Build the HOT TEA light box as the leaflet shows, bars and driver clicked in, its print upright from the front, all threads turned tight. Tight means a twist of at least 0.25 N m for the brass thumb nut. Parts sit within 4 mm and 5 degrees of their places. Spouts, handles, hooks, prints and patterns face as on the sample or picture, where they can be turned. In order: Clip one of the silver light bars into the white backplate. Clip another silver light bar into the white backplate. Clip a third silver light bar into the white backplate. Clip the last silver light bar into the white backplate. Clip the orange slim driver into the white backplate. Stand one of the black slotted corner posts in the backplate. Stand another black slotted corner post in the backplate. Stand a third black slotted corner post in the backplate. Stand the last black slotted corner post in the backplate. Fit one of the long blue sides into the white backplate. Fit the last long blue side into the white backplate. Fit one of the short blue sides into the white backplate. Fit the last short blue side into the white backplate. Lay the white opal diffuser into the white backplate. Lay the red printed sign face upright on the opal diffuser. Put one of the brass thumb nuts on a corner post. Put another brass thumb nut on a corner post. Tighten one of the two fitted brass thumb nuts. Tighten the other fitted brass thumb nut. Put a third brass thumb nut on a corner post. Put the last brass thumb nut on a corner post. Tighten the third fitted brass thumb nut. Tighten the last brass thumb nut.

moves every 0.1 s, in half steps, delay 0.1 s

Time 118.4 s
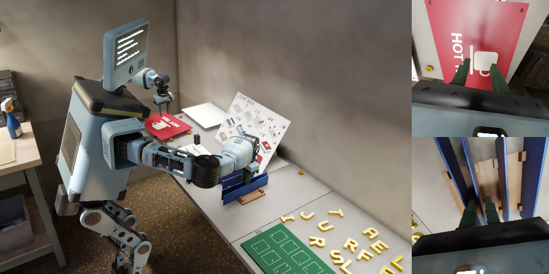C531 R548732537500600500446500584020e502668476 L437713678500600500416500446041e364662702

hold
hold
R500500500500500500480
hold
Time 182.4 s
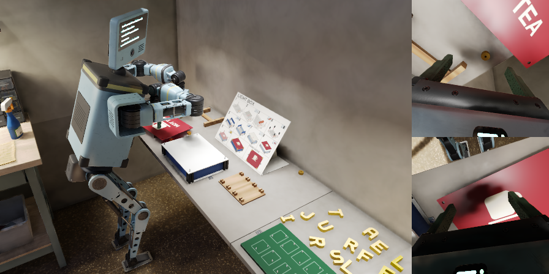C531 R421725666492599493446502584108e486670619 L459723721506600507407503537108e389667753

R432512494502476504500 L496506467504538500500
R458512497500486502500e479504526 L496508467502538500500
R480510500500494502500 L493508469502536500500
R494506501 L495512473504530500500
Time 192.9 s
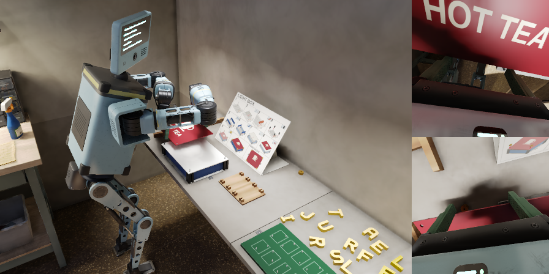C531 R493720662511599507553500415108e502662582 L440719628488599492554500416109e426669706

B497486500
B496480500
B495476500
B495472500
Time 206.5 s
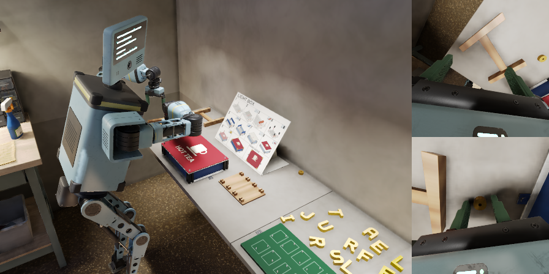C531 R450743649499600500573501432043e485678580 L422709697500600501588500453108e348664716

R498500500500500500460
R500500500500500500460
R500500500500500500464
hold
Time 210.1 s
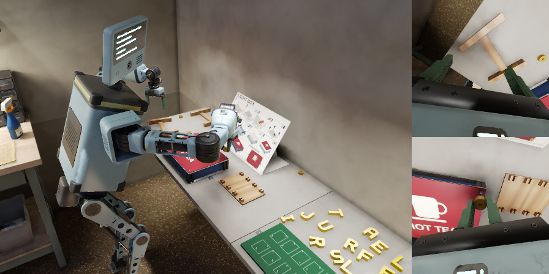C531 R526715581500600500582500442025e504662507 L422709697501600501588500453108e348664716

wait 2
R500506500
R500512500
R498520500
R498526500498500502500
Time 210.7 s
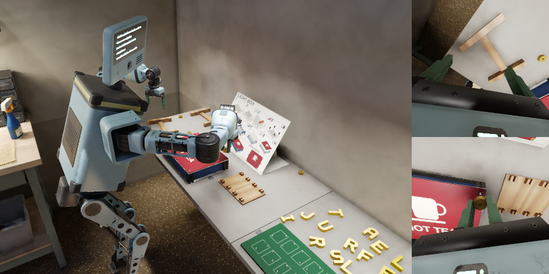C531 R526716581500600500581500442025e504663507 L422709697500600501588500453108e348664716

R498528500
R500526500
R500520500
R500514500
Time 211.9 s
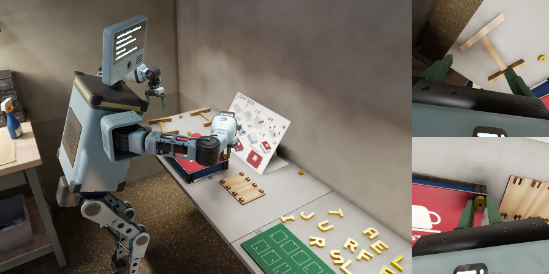C531 R526725581499600499581500442025e504667507 L422709697501600501588500453107e348664716

L533518528500486500460
L548526540500480500460
L563534551500474500472
L572538558500468500500
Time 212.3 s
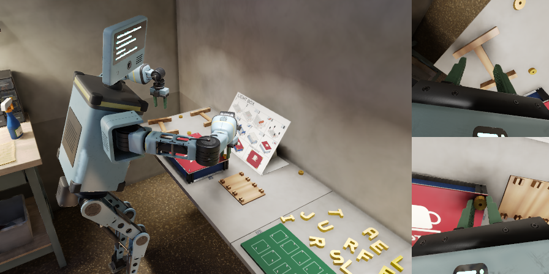C531 R526725581499600499581500442025e504667507 L430714704500600500593500464050e353665717

L573540563500466500500
L575542565500466498500e569510492
L573542563502468498500
L568540558502470498500
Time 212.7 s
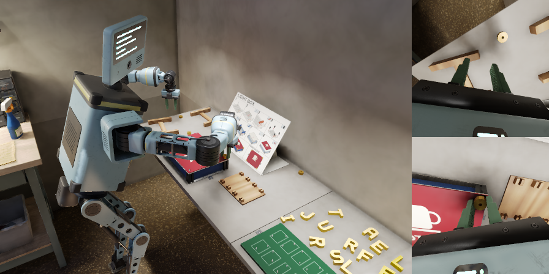C531 R526725581499600499581500442025e504667507 L445722717500600499599500488043e367668716

L555542547502476500500
L540536535502482500500
L524526519500490498500
L511516509500496498500
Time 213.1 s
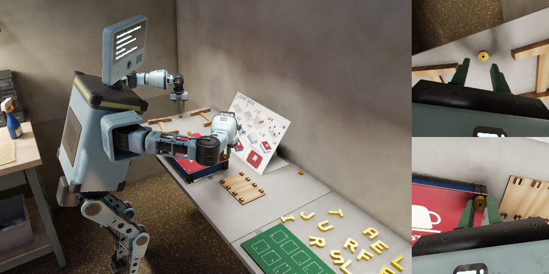C531 R526725581499600499581500442025e503666507 L456730726500600500600500504043e380672712

L504508504
hold
hold
hold
L500506498
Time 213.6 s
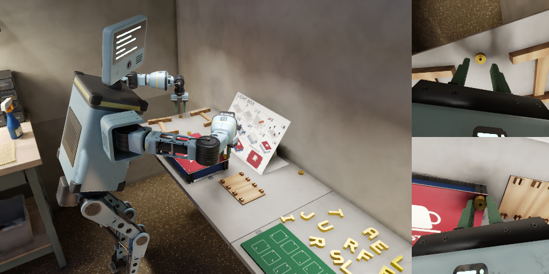C531 R526725581499600499581500442025e504666507 L457732727500600500600500505043e382673712

L500512498
L500522500
L502530500
L502534498
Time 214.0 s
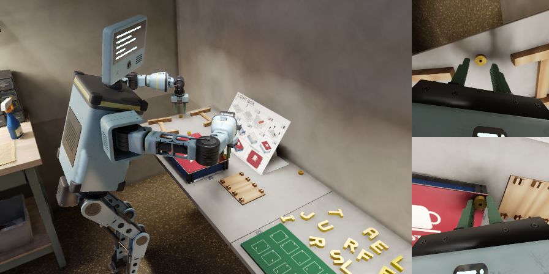C531 R526725581499600499581500442025e504666507 L457735726500600500600500505043e382674711

L500532498
L500526500
L500516502
L500508500
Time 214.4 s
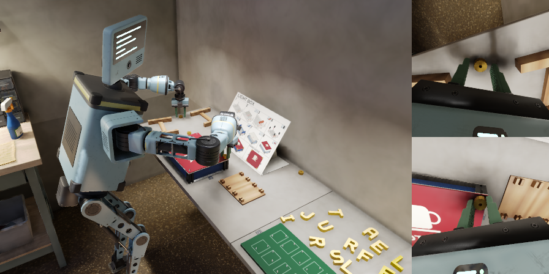C531 R526725581499600499581500442025e504666507 L457742726500600500600500505043e382677711

hold
L500500500
L500498500500500500460
L500498502500500500460
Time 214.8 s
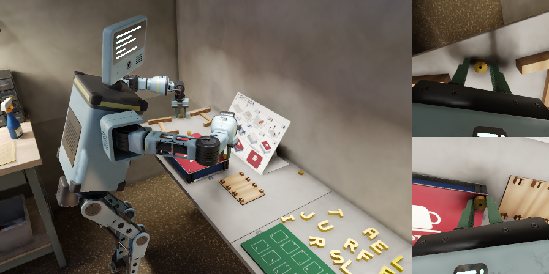C531 R526725581499600499581500442025e504666507 L457742726500600500600500505043e382677711

L500500500500500500464
L500500500
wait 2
L500492500
L503482494500498500500
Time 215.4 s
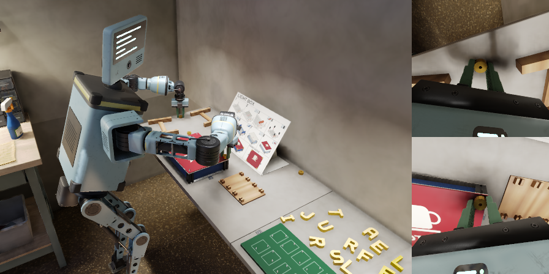C531 R526725581499600499581500442025e504666507 L457742726500600500600500505025e382677711

L508470481500496500500
L514464463500494500500
L523460442500490500500
L529462425500486500500
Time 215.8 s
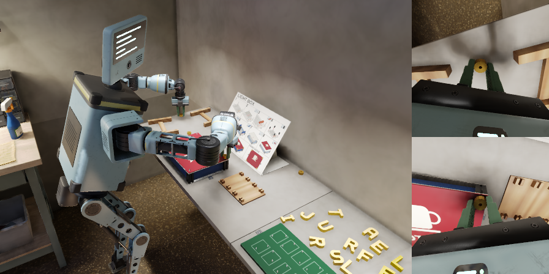C531 R526725581499600499581500442025e504666507 L458737722501600500600499508024e383675711

L532466413500484502500
L535468407500484500500
L535470407500484500500e540486484
L535470407498484500500e542484483
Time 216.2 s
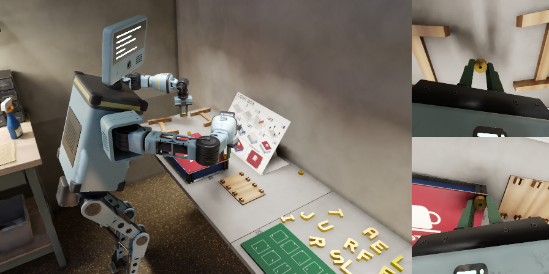C531 R526725581499600499581500442025e504666507 L465729705500600501598500519024e388673709

L535470407498484500500
L535470405500484500500
L535470405500484500500
L535470407500484500500
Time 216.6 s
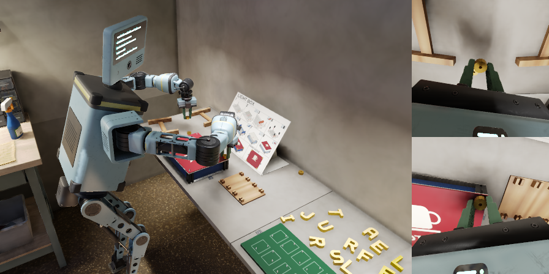C531 R526725581499600499581500442025e504667507 L472723685500600500595499530024e398670704

L535472407500484500500
L535470407498484500500
L535470407498484500500
L534472409500484500500
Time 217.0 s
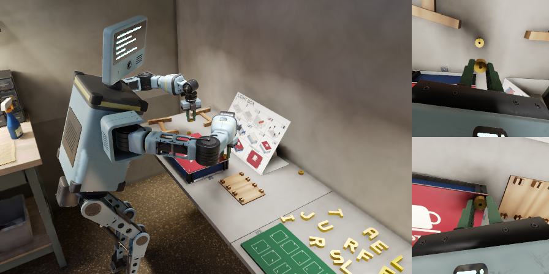C531 R526725581499600499581500442025e504667507 L480716664500600500591500542024e410668696

L532478415500484500500
L528486427500486500500
L520496446500490500500
L514506463500494500500
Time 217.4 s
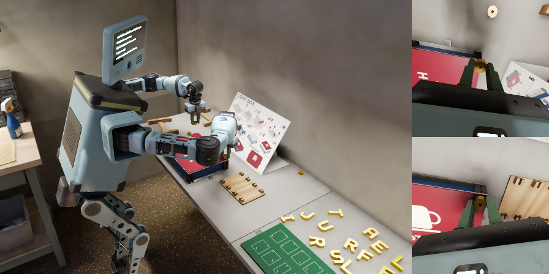C531 R526725581499600499581500442025e504667507 L486711646500600500586500552024e421666685

L508510483
L503512494
hold
hold
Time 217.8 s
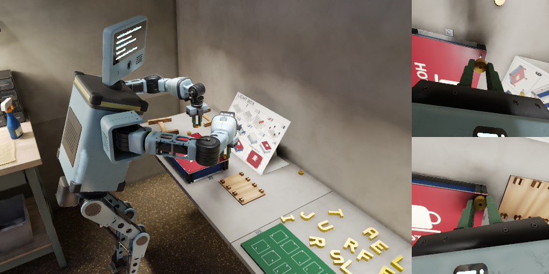C531 R526725581499600499581500442025e504667507 L488713641500600500584500554024e423666681

hold
L500506500
L500512502
L500522502
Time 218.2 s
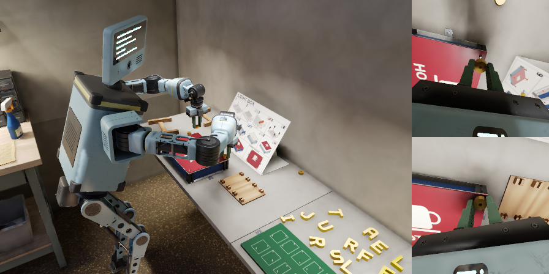C531 R526725581499600499581500442025e504667507 L488714641500600500584500554024e423667681

L500526500
L500528500
L500524500
L502518500
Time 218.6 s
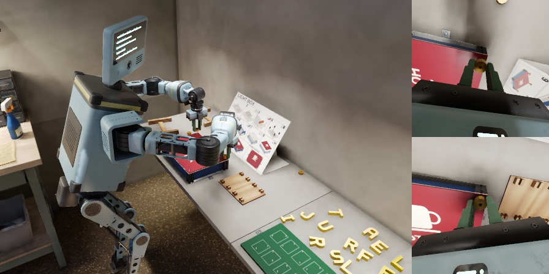C531 R526725581499600499581500442025e504667507 L488720641500600500584500554024e423669681

L500514500
L500512500
L500512502
L500510500
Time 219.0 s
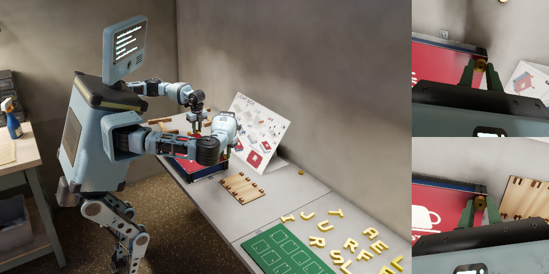C531 R526725581499600499581500442025e504667507 L488723641500600500584500554024e423671681

L500506500
hold
hold
R500504500500512500500 L500502502500510500500
R500504500500528500500 L500502502500528500500
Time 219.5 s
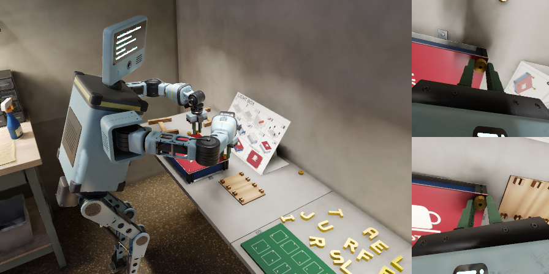C531 R526725581499600499581500442025e504667507 L488724641500600500584500554024e423672681

R500504500500560500500 L500502502500562500500
R500504500500592500500e500498500 L500502502500592500500
R500504500498608500500 L500502502500608500500
R500504500498612500500 L500502502500612500500
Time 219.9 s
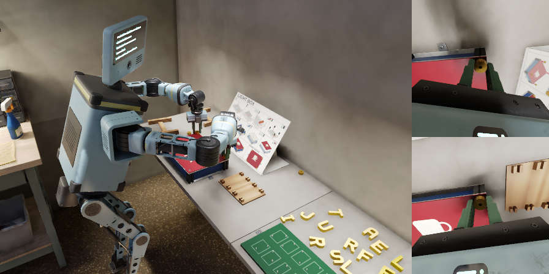C531 R526725581499600499552500414025e504667507 L488724641500600500599500516024e423671681

R500504500498610498500 L500502502500612500500
R500504500498610498500e500498500 L500502502500610500500
R500504500498610500500 L502502502500610500500
R500504500498610500500 L502502502500610500500
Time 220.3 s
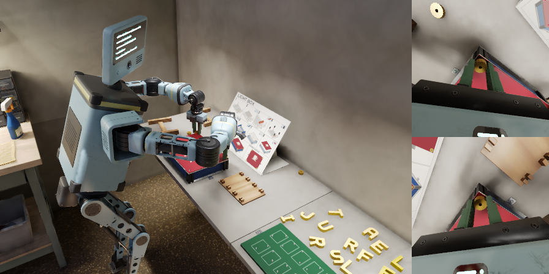C531 R526725581499600500474500404025e503667507 L488724641500600500578500438024e423670681

R500504500498612500500 L502502502500612500500
R500504500498612500500e502498504 L502502502500610500500
R500504500498612500500 L502502500500612500500
R500504500498610500500 L502502500500612500500
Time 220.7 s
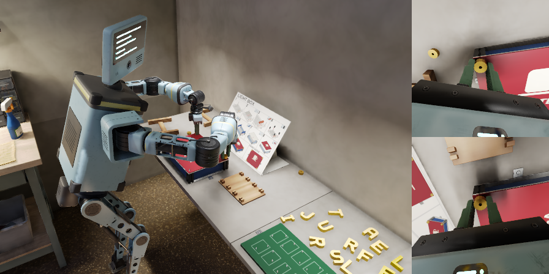C531 R526725581499600500412500452025e503667507 L488724641500600500509500400024e423669681

R500504500498610500500 L502502500500612500500
R500504500498612500500e500500500 L502502500500612500500
R500504500498610500500 L502502500500610500500
R500504500498610500500 L502502500500610500500
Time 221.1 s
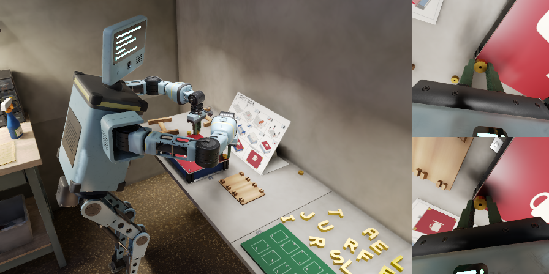C531 R526725581500600500405500531025e503668507 L488724642500600500433500426024e423669681

R498504500498610500500e500500502 L500502500500610500500
R498504500498610500500 L500502500500612500500
R498504500498610500500 L500502500500610500500
R498504500498610500500 L500502500500610500500
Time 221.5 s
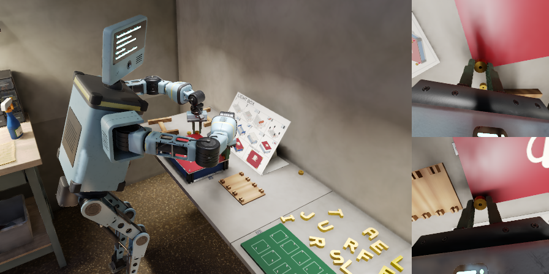C531 R526725581500600500456500590025e503668507 L488724642500600499400500498024e423668681

R498504500498610500500e502500502 L500502500500612500500
R498504500498610500500 L500502500500612500500
R498504500498610500500 L500502500500610500500
R498504500498604500500 L500502500500604500500
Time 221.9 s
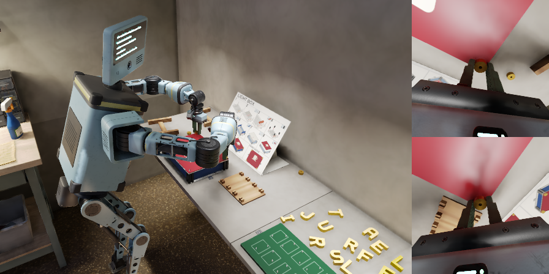C531 R526725581500600500535500594025e503668507 L488724642500600500430500571024e423668681

R498504500498564502500e500498502 L500502500500566500500
R498504500498524502500
hold
hold
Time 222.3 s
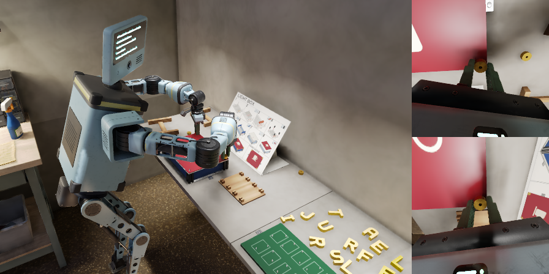C531 R526725581500600500575500566025e503668507 L488724641500600500473500596024e423667681

R498504500498488502510 L498504500500488500510
R498504500498472502509 L498504500500472500500
R500502500498438502500 L498504500500438500500
R502498500500408500500 L502498500500408500500
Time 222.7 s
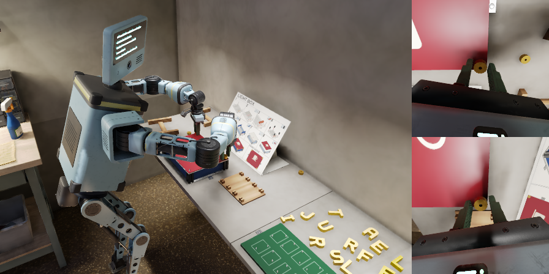C531 R526726581500600499569501573034e503669507 L488724641500600500464500593035e423668681

R500498500502392500500e500494498 L500498500500392500500
R500500500502388500500 L500500500500390500500
R500500500500388500500 L500500500500390500500e500496500
R500500500500390502500 L500498500500388500500
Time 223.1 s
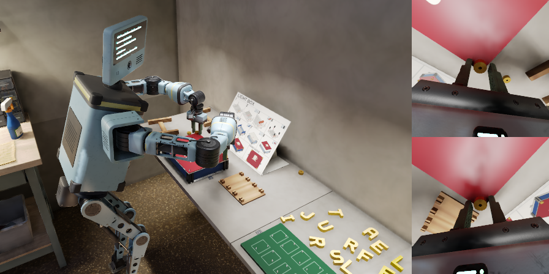C531 R526725581500600500502500600034e503668507 L488724641500600500411500545034e423668681

R500500500500390502500 L500498500500388500500
R500502500500388500500e500496500 L500502500500388500500
R500500500500388500500 L502500500500388500500
R500498500500388500500 L500500500500388500500
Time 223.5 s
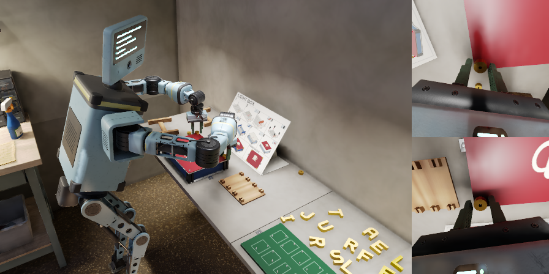C531 R526725581500600500429500570034e503668507 L488724642500600499406500465034e423668681

R500500500502388500500 L500502500500390500500
R500500500502388500500e502494502 L500500500500390500500
R500500500500390500500 L500498500500390500500
R500500502500390500500 L500500500502390500500
